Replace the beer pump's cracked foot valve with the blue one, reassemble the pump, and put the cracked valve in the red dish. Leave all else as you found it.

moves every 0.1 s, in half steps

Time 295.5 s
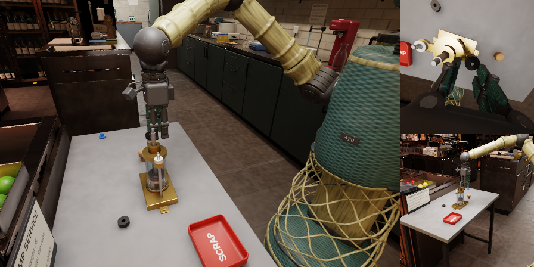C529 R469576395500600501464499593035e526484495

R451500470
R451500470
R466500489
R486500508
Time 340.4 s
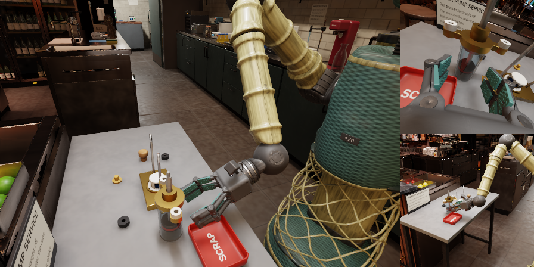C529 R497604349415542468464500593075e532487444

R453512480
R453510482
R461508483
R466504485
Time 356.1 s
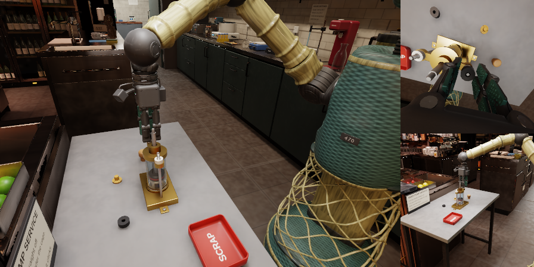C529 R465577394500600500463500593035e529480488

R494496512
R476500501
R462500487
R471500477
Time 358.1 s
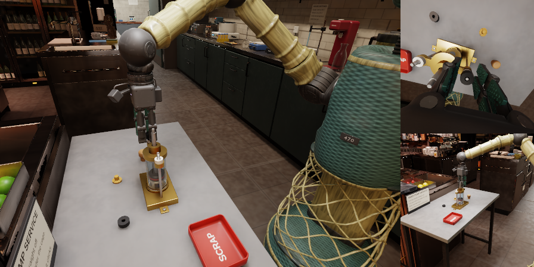C529 R462577393500600500463500593036e529481487

R553498518
R531498517
R503498518
R474498509
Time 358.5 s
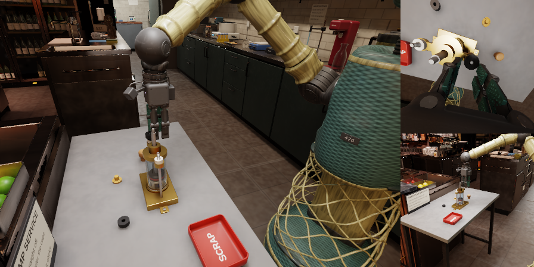C529 R470576397500600500463500593035e531478492

R454500493
R447500482
R451500482
R471500479
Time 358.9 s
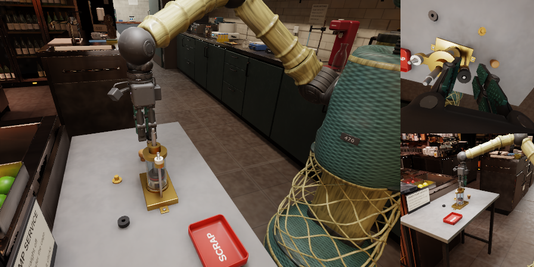C529 R461576394501600500463500593036e527482487

R497500480
R528500491
R548498508
R556496516
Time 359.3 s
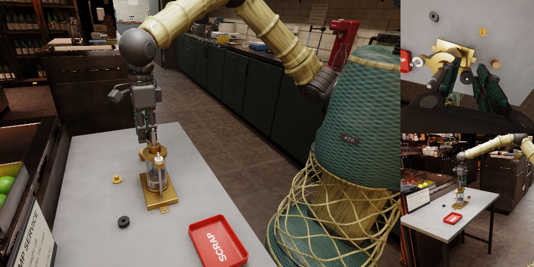C529 R464577393500600500463500593035e529480487

R551496518
R531496519
R505498518
R476500507
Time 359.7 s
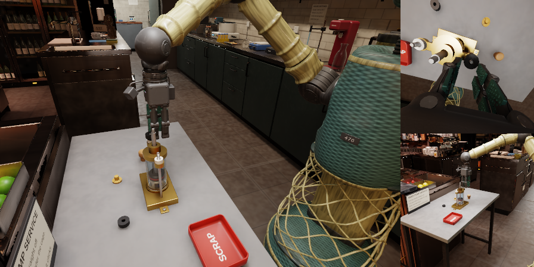C529 R470576397499600500463500593035e532477492

R454502493
R447502482
R449500480
R471500479e487516476
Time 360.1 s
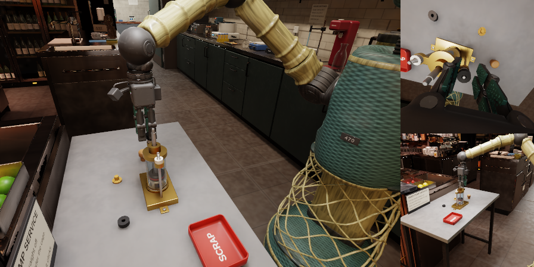C529 R461576394501600500463500593036e528482487

R497500480
R528498491
R548498508
R556498516
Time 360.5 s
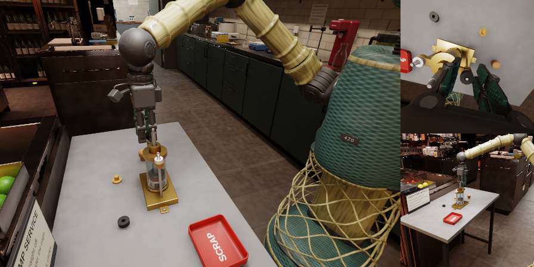C529 R464577393500600500463500593035e529481487

R553498518
R531496519
R505496518
R474498507
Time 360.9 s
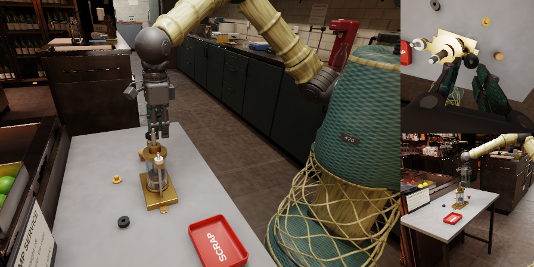C529 R470576397499600500463500593035e531478492

R454502493
R447502482
R451502480
R471500479
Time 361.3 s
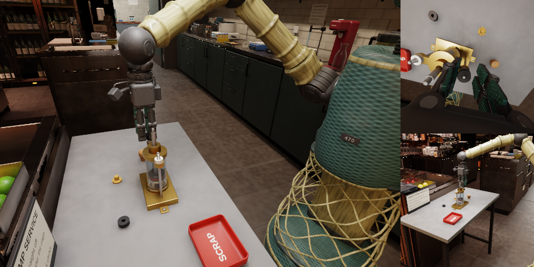C529 R461576394501600500463500593036e527482487

R495500480
R520500489
R534498501
R540498509
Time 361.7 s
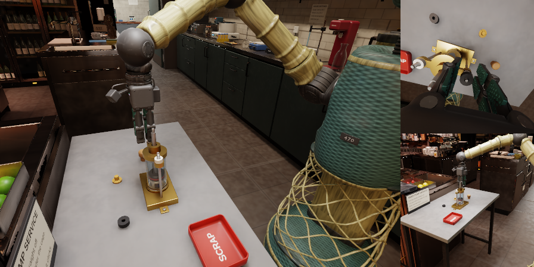C529 R462577393500600500463499593036e528481486

R538498509
R526498509
R510498508
R494498504
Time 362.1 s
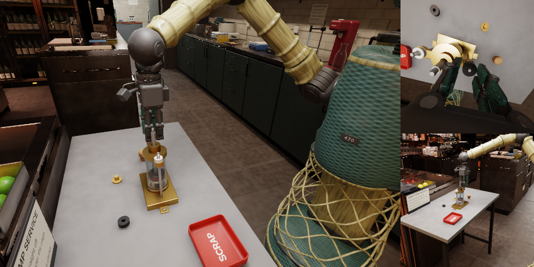C529 R467576395500600500463500593035e530479489

R486498500
R490500498
hold
hold
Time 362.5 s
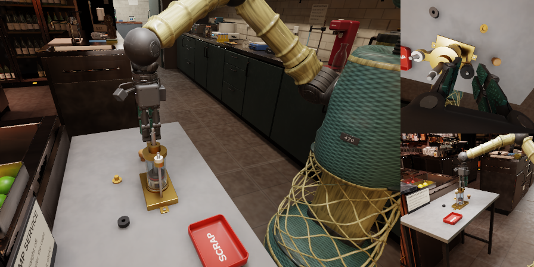C529 R465576394500600500463500593035e529480488

hold
hold
hold
R502498492
R502498486
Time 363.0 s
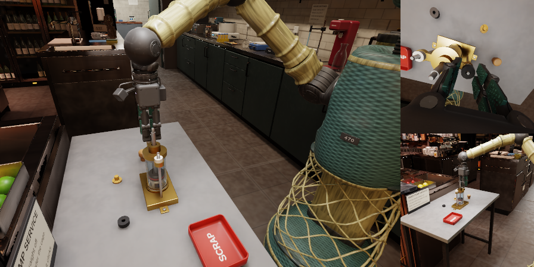C529 R465576394500600500463500593035e529480488

R483500479
R465500481
R466500493
R484500509
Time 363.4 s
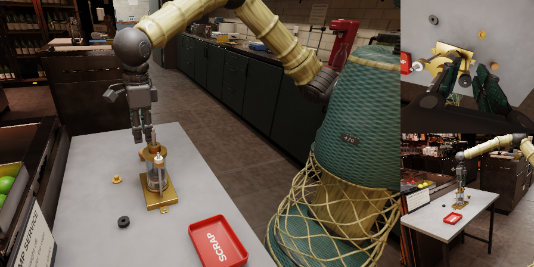C529 R459577392500600501463500593035e527482484

R511498522
R533498521e509488534
R532498509
R520498499
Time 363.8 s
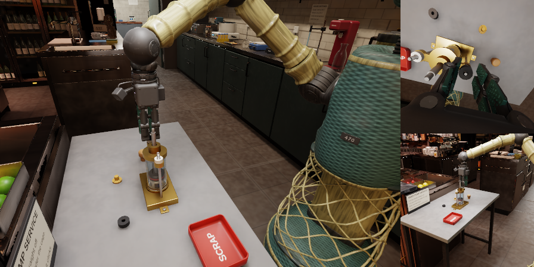C529 R464576395500600500463500593035e528480489

hold
hold
hold
hold
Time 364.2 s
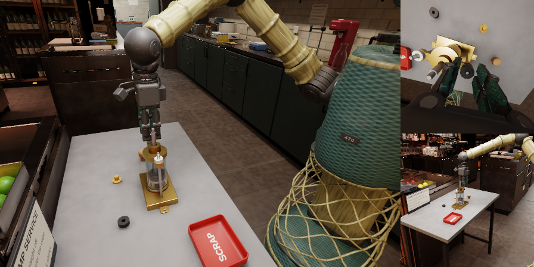C529 R465576394500600500463500593035e529480489

R502478498
R502452496500498500500
R500424492500496500500
R495416480500494500500
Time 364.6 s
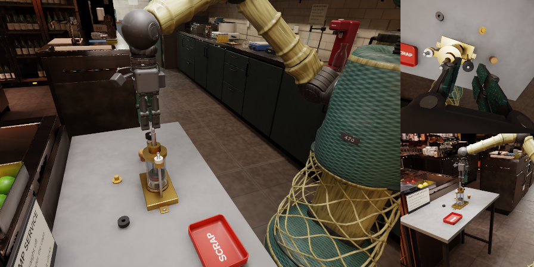C529 R465564393500600500461500592035e531478489

R486440446500492500500
R479476411500492500500
R475500393502494500500
R474504389500492500500
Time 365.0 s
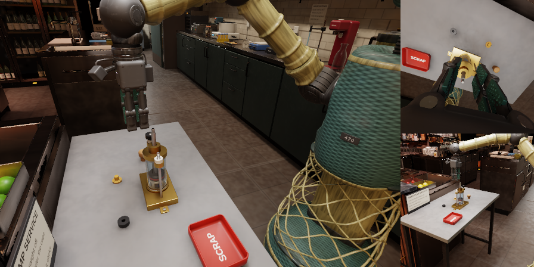C529 R460559375500600500456500590035e530480474

R475510395500492502500
R475524399500492502500
R477552409500494500500
R482574425498494500540
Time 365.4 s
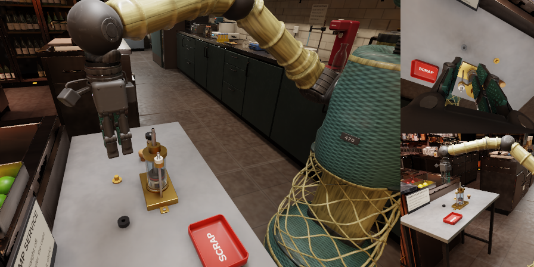C529 R455566355501600501452500588035e526490452

R488594452498492502540
R493602474498492502540
R496608488500492502529
R498610498500492502500
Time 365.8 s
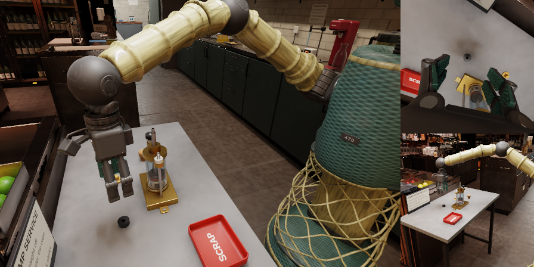C529 R453588349500600501446500584080e522501444

R502610500498494500500e476544501
R502600502498494500500e476544501
R500578502
R500550500500496500500
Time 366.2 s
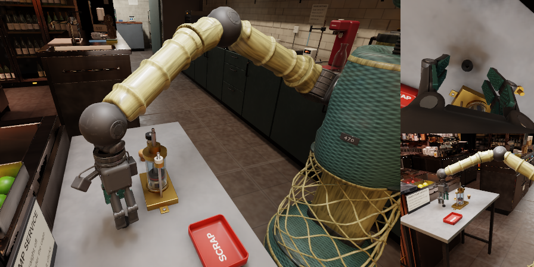C529 R453608349500600500443500582080e517509443

R502522498
hold
hold
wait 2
R500514500500500502462
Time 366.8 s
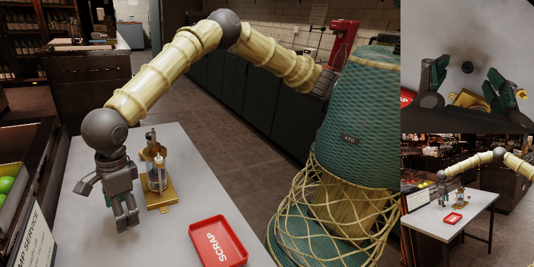C529 R453609349500600500443500582080e517511443

R500528500
R500532500
R500524500
R502512500
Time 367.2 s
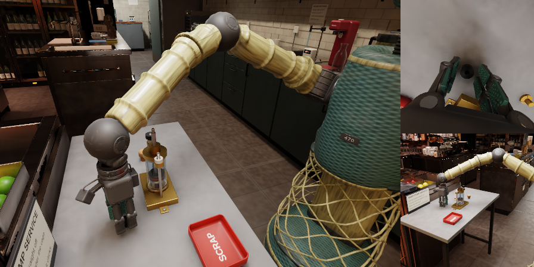C529 R453615349500600500443500582042e516513442

R502506500500500500460
R502502500500500500460
R500502500500500500470
hold
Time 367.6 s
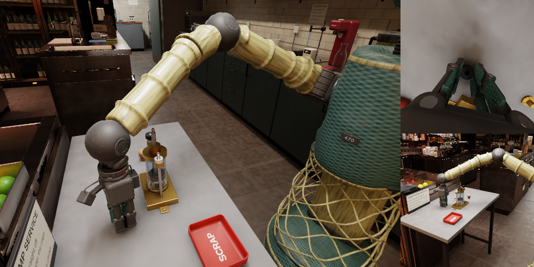C529 R453616349500600500443500582025e516513442

hold
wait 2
R502482500
R502458500
R502428498500498500500
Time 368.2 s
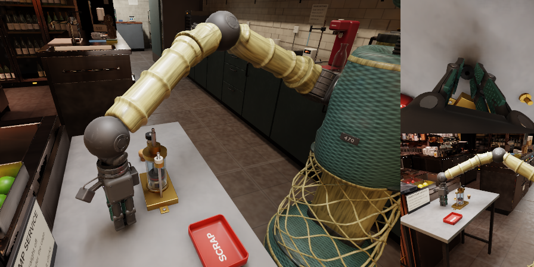C529 R453612350500600500443500582025e517511443

R500408498500496500500
R500400500500494500500
R502398500
R504398504502496498500
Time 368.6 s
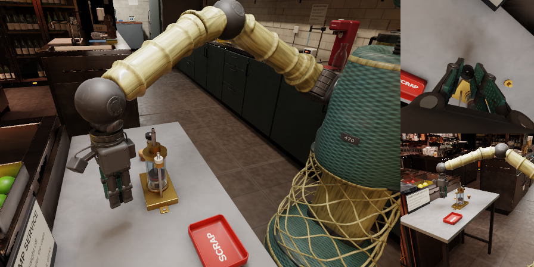C529 R453592349500600499440500580025e520503445

R510402508502496500500
R523410523500494500500e517454539
R541424539e516446559
R556448556500496498500
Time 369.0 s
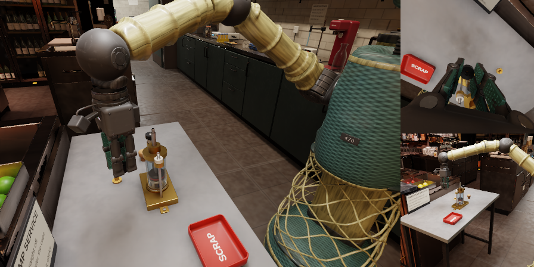C529 R458573354499600500437500578025e524493453

R564474566500496498500
R568494568502496498500
R566504566500496498500
R552506552500496498500
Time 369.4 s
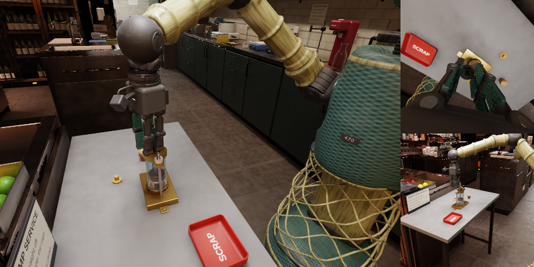C529 R472570368499600500435500576025e529481470

R533504533
R516504515
R506504504502500500500
hold
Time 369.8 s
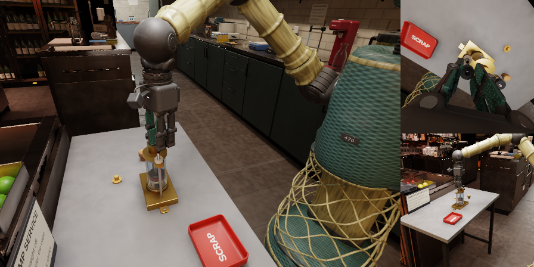C529 R477570373500600500434500575025e530479475

hold
R494500490
R489502480
R491508480
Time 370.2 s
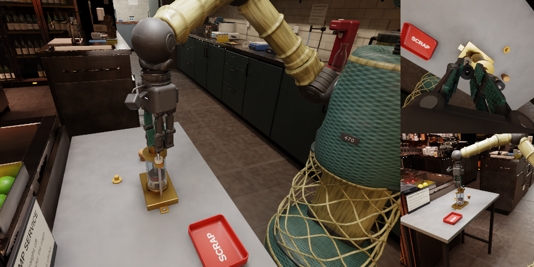C529 R476570371500600500434500575025e530480473

R496514488
R498518496
R498520500
R500522500
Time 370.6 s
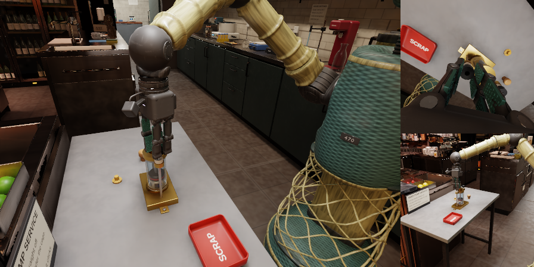C529 R475574369500600500434500575025e529482471

R502520500
R502510500
hold
hold
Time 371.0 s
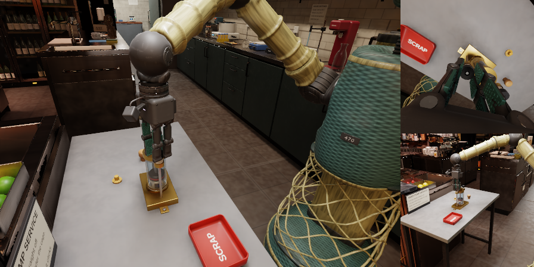C529 R475576369500600500434500575025e528482471

R502504500500534500500
R502504500500564500510
R502502500500552500500
R500500500500526500500
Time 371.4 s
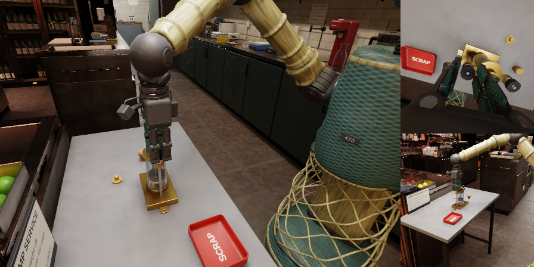C529 R475577369500600500461500592035e531479468

R498496506
R494496510
R476498499
R462500487
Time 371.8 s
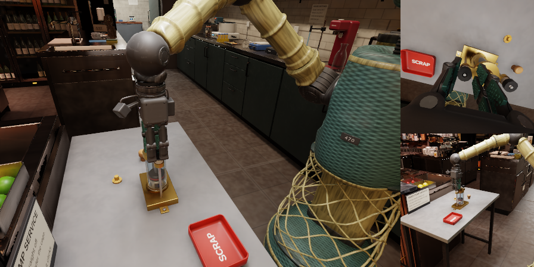C529 R472576369500600500463500593035e531480468

R471500477
R497500478
R526498493
R546496509
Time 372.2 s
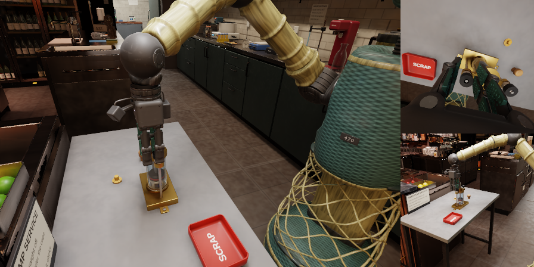C529 R472577367500600500463500593036e530481465

R556496516e515476532
R553498518
R531498519
R505498518
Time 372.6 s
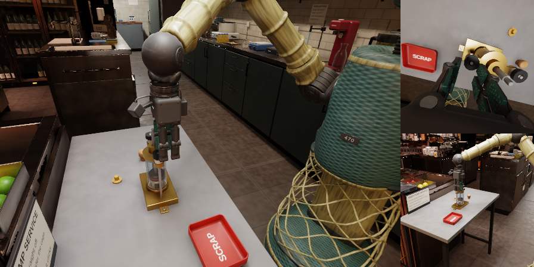C529 R480576371499600500463500593035e533476471

R476498507
R454500493
R447500482
R449500482
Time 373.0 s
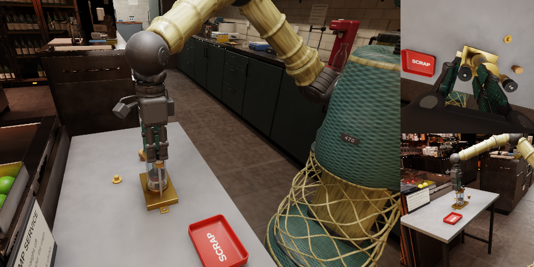C529 R472576369500600500463500593036e530480468

R471500481
R499500480
R528500491
R546498507
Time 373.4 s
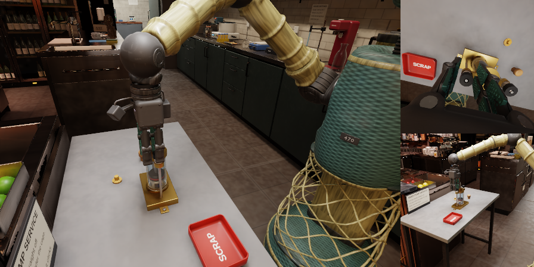C529 R472576367500600500463500593036e530481465

R556498516
R553498518
R531498519
R505498520
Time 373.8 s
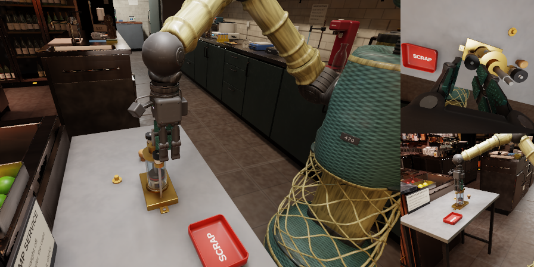C529 R481576371499600500463500593035e533476470

R474500509
R454500493
R445500482
R449500480
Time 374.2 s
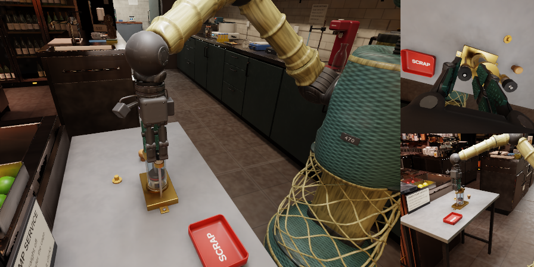C529 R472576369500600500463500593036e530480468

R471500479
R497500480
R528500491
R548498508
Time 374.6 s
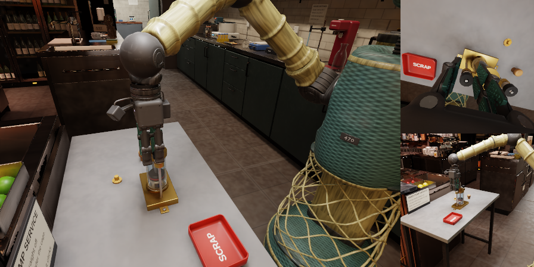C529 R472577368500600500463499593036e530481465

R558498516
R553498518
R529498519
R505498518
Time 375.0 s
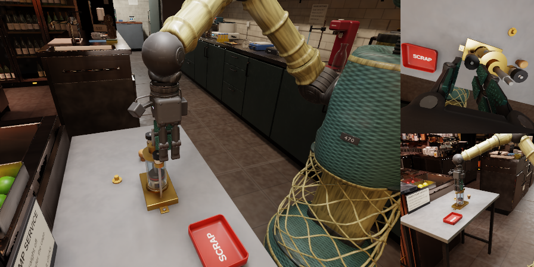C529 R480576371499600500463500593035e534476470

R476500509
R454502493
R447502482
R449500480
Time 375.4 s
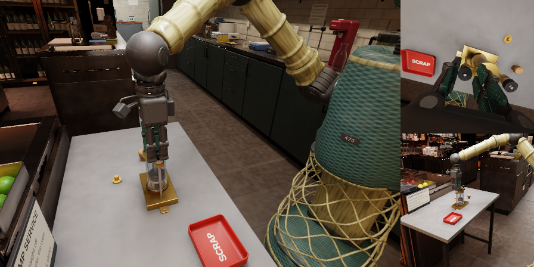C529 R472576369501600500463500593035e531480468

R471500481
R497500480
R526498491
R546498507
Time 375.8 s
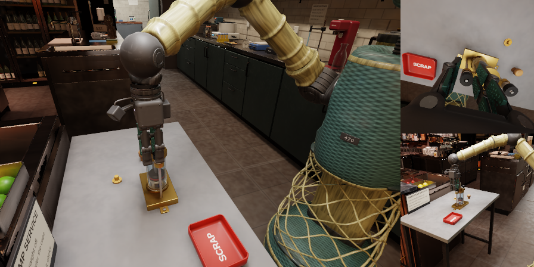C529 R472577367500600500463500593036e530481465

R555498518
R555498518
R531498517
R503498520
